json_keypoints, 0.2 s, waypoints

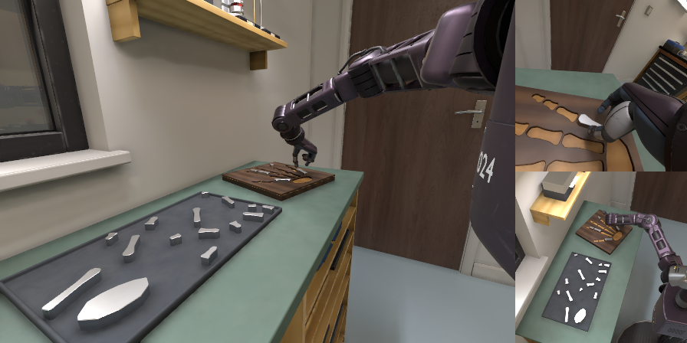R 400 -641 59, 20 -25 -95, -75 -66 2, 15, tips 13 19 104, 13 58 106, 6 36 61, -8 35 53, -18 34 48. Base. Camera 202 182 260, 40 -88 -26, -91 -40 -2
{"arm": {"points": [376.1, -610.1, 172.7, 413.0, -628.9, 58.7, 386.6, -652.4, 59.5], "thumb": [13.0, 19.4, 104.4], "index": [12.8, 58.4, 105.6], "middle": [5.7, 36.3, 61.5], "ring": [-8.4, 34.7, 53.3], "little": [-18.3, 33.6, 48.0]}, "base": [0.0, 0.0, 0.000]}

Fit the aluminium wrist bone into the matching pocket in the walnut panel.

{"arm": {"points": [375.3, -609.4, 183.7, 411.3, -628.9, 69.7, 386.4, -651.1, 70.5], "thumb": [12.9, 20.2, 104.5], "index": [12.7, 57.8, 105.6], "middle": [4.7, 36.0, 62.5], "ring": [-8.8, 34.7, 54.4], "little": [-18.2, 33.6, 48.6]}, "base": [0.1, 0.1, 0.000]}
